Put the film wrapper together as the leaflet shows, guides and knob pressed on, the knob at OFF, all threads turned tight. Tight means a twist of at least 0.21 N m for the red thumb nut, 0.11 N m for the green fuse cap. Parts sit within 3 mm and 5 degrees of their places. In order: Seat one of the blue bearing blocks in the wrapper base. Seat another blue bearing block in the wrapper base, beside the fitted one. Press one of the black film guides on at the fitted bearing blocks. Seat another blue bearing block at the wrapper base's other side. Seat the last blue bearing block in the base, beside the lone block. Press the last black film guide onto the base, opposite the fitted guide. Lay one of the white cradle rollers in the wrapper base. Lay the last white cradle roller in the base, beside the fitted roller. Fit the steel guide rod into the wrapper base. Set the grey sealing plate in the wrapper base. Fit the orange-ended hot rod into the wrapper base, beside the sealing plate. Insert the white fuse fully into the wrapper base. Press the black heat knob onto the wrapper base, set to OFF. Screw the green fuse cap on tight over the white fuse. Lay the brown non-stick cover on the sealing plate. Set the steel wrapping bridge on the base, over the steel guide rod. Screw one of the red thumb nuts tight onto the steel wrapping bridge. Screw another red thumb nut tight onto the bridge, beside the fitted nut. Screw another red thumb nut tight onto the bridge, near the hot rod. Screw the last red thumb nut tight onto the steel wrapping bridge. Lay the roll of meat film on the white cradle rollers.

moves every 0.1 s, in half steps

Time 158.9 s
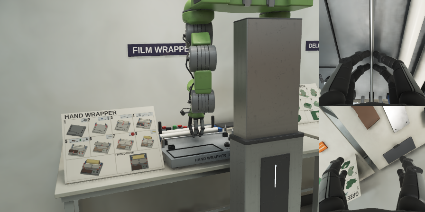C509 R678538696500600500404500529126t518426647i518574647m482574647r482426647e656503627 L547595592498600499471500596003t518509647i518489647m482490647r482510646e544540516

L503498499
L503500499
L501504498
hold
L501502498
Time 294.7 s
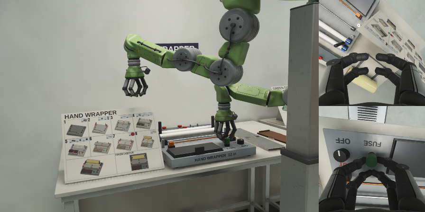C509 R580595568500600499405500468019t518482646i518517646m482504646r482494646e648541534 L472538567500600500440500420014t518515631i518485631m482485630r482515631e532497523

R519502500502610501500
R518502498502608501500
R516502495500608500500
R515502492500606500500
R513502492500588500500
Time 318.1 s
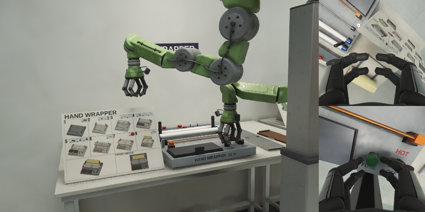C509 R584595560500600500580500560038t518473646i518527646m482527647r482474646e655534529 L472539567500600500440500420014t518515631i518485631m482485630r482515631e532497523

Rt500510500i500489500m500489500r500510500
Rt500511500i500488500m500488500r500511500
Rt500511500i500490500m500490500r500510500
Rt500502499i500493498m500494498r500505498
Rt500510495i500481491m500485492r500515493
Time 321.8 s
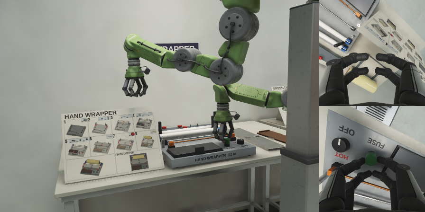C509 R577596567501600500426501433025t517479646i518520646m482508642r482492642e646542534 L472539567500600500440500420014t518515631i518485631m482485630r482515631e532497523

Rt501490500i500508500m500516503r500484503
Rt501493500i500506500m500515503r500485503
Rt501499500m500510502r500491502
Rt501503501m500505502
Rm500503501r500497501
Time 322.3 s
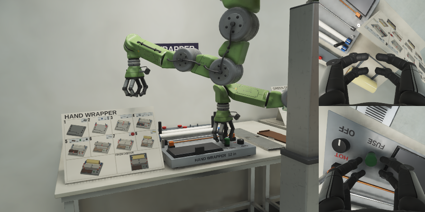C509 R578596567501600500426501433040t518471646i518527646m482525645r482475646e646542534 L472539567500600500440500420014t518515631i518485631m482485630r482515631e532497523

hold
hold
R501498498500488500500
R499498496500466500500
R499498496500464500500
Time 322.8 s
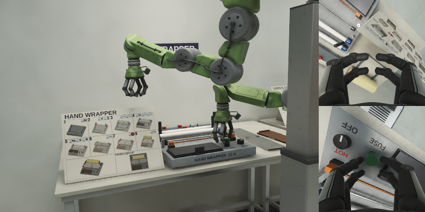C509 R577595567501600500434501425037t519473647i518527646m482526646r482473647e646542534 L472539567500600500440500420014t518515631i518485631m482485630r482515631e532497523

R501498496500480500500
hold
hold
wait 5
R505500497
hold
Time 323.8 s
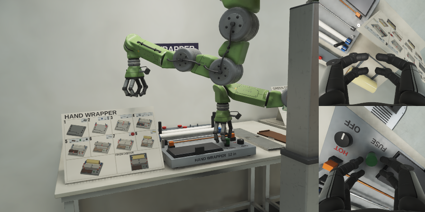C509 R577595566501600500441501419037t519473647i518527646m482526646r482473647e646542533 L472539567500600500440500420014t518515631i518485631m482485630r482515631e532497523

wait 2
Rt500507499i500495500m500495500r500506500
Rt500513499i500490500m500490500r500511500
Rt500513499i500489500m500489500r500512500
Rt500505500i500490500m500490500r500505500
Rt500498500i500501500m500496500r500505500
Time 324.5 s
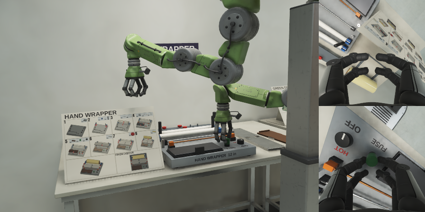C509 R577595566501600500441501419022t519482647i518520647m482516646r482484647e646542533 L472539567500600500440500420014t518515631i518485631m482485630r482515631e532497523

Rt500506498i500494498m500496499r500505498
Rt500516494i500481492m500485493r500518492
Rt500524489i500470485m500474486r500528485
R503498499499510502500t500526487i500467482m500473484r500527484
R504498501499528502500i500466483m500479488r500521488
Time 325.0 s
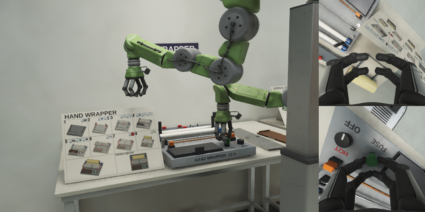C509 R578596566501600500439501421019t518483647i518518646m482506642r482496642e647542533 L472539567500600500440500420014t518515631i518485631m482485630r482515631e532497523

R508498503500554500500i500467483
R511498506500578500500
R511498506500582500500
R508496509502568501500
R506496508502546501500
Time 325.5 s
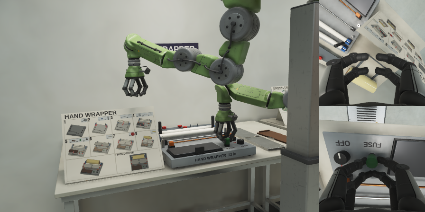C509 R580596567501600499406501467019t517483646i518518646m482506642r482496642e648543534 L472538567500600500440500420014t518515631i518485631m482485630r482515631e532497523

R503498503499522502500
hold
hold
hold
Rt501513495i499482493m500489495r500511495
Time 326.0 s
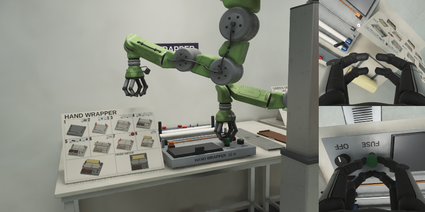C509 R580596568500600499403500475018t517483646i518518646m482506642r482496642e648544533 L472538567500600500440500420014t518515631i518485631m482485630r482515631e532497523

Rt501500500i500499500m500499500r500501500
Rt500499500i500501500m500501500r500499500
Rt500499500i500502500m500501500r500499500
Rt500499499m500501499r500498499
R503498499t500498500i500502500m500502500r500498500
Rt501494500i500506500m500511502r500488502
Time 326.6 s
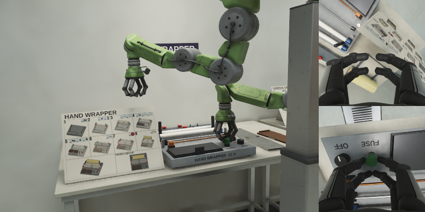C509 R580596568500600499403500476024t517480646i518520646m482508643r482493642e648544534 L472539567500600500440500420014t518515631i518485631m482485630r482515631e532497523

Rt501494500m500513503r500486503
Rt501497500i500503500m500512503r500486503
Rm500508502r500491502
R503500499r500495502
R503502497r500497501
